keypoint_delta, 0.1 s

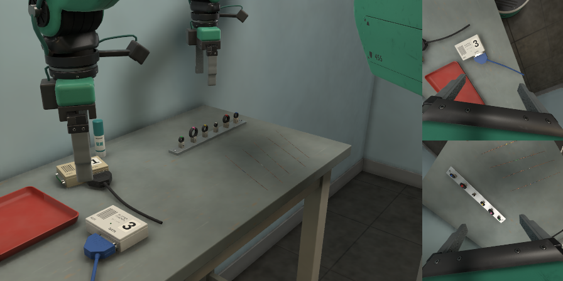R -13 304 1130, 0 100 0, 27 -1 -96, 110. L -184 285 611, 0 100 0, 26 0 -97, 110. Camera 499, 0 39 92, 100 -1 0

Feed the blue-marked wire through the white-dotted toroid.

R504503495512500461483501536 L502499507497501500504499502
